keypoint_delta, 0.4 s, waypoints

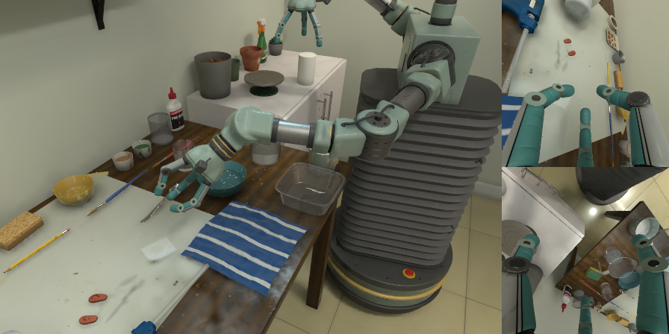R 163 322 1242, 0 100 0, -29 0 -96, 142, tips 0 -82 147, 71 41 147, -71 41 147. L -190 510 623, -74 59 -33, -58 -80 -13, 40, tips 0 28 147, 24 -14 146, -24 -14 146. Camera 679, -1 57 82, 100 1 0

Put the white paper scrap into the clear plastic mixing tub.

R500500500500500499500500499 L468505507498489491494499504t500501499i500500500m500500500
